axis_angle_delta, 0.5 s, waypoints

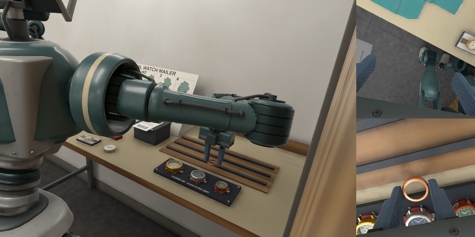R 351 -412 50, 1 1 -100, -26 -96 -1, 37. L 342 293 225, 0 0 -100, 0 -100 0, 110. Base. Camera -388 -502 486, 89 27 -37, 32 -95 7

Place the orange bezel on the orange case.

right position: -8.9 -4.7 -0.2; rotation: -0.05 0.99 -0.09 0.3; gripper: 3.3
left position: 0.0 0.0 0.0
base: 0.0 0.0 0.0
